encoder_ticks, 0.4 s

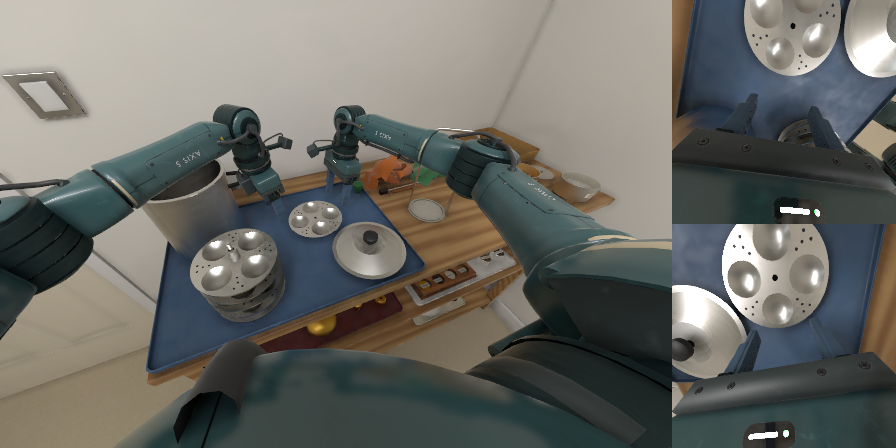R joints 80 31 -79 58 -91 88 -74, 596 -226 77, -2 18 -98, 99 17 1, 70. L joints 85 2 -81 58 -95 87 -20, 550 -46 118, 2 -14 -99, -97 -25 1, 70. Torso joints 409. Base. Camera 105 -30 479, 66 -26 -70, -37 -93 0
2961,2404,1154,2702,1017,3045,1202,70,3021,2067,1123,2706,967,3043,1824,70,409,0,0,2048

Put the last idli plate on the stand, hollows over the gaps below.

2945,2369,1140,2609,1004,3031,1086,70,2961,1998,1092,2583,935,2961,1768,70,409,0,0,2048
